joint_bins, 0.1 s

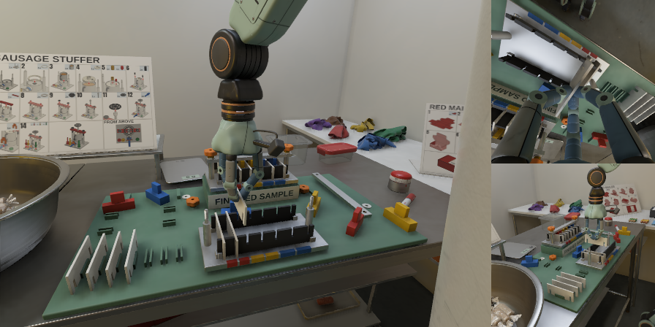R joints -17 6 123 -3 43 -63, 349 112 998, 0 0 -100, 12 99 1, 2, tips 0 -11 147, 6 4 147, -7 4 146. Torso joints 275. Base. Camera -62 267 1225, 86 -36 -35, -38 -92 2

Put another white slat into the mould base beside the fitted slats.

130 131 130 128 123 127 0 128 128 128 128 128 128 128 128 128 128 128 128 128
